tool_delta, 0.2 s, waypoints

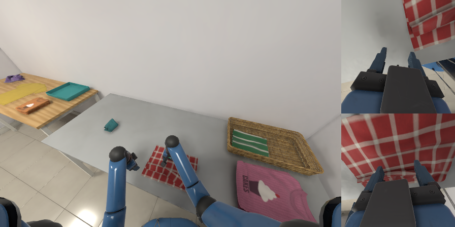R 5 749 343, -1 100 -5, 94 0 -35, 80. L -230 724 323, 8 97 22, 64 12 -76, 58. Base. Head 0 42. Camera 1600, 0 67 74, 100 0 0

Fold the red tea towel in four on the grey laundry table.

R494500510500501500500 L499500499500500500499 B500500500
